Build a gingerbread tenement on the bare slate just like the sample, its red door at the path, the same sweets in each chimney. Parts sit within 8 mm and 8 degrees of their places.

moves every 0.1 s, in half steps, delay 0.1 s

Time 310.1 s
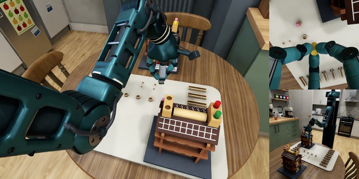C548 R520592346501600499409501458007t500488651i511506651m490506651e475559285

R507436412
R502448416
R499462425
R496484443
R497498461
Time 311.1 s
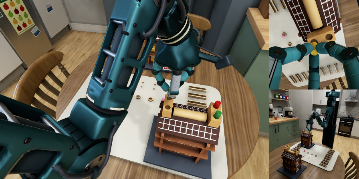C548 R521577319500600498408500460007t500488651i511506651m490506651e474563274

R500512500501502504500
R500514500
R500512500
R500512500
R500510500
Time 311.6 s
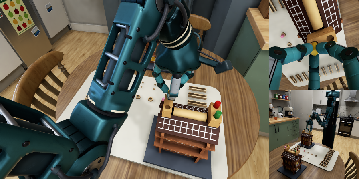C548 R521579319498600499408498461007t500488651i511506651m490506651e474563274

R500510500
R500508500
hold
hold
hold
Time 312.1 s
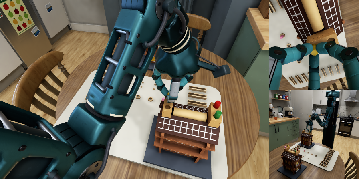C548 R521581319498600499408498461007t500488651i511506651m490506651e473564272

Rt500508496i489494494m511493494
Rt500499500i499500500m501500500
Ri501500500m499500500
Rt500499500i501501500m499501500
Rt500499499i501501499m499501499
Rt500498499i502501499m498501499
Rt500497499
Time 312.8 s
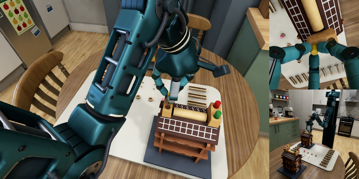C548 R521581319498600499408498461012t500486652i513507652m488507652e473564272

Rt500498500m498501500
R498494501t500498501i502501501m498501501
R498482501m498501501
R501470502t500498501m498501501
R501464504t500499501
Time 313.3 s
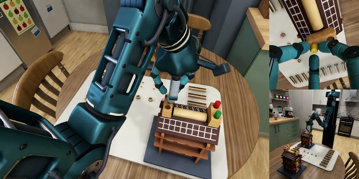C548 R521579319499600499408498461018t500482652i515509652m485509652e474563274

R502472514
R505486532i501501500
R507508552
R510528570
R511548580500498500500
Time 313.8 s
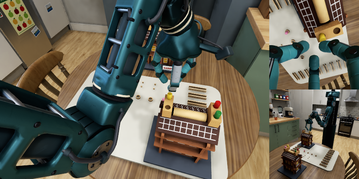C548 R522575326498600499408498461020t500482652i516509652m484509652e477561280

R512562584502494499500
R512574582502492499500
R510580576504490499500
R510586568504488499500
R507592560503488497500
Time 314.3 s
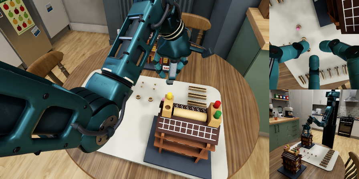C548 R525591346498600498410498456020t500482652i516509652m484509652e478557287

R508598554503488497500
R507602544504488499500
R503598532504490499500
R502590520
R501572512501496498500
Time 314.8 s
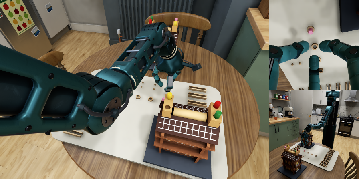C548 R527619360499600499416499446020t500482652i516509652m484509652e481553294

R501554504501496498500
R501532502
hold
R500502500
hold
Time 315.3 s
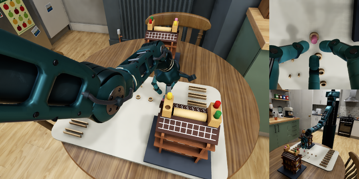C548 R527628361500600500417500445020t500482652i516509652m484509652e482551296

hold
R502514499
R501528498
R501534498
R500532500t500503500i498499500m502499500
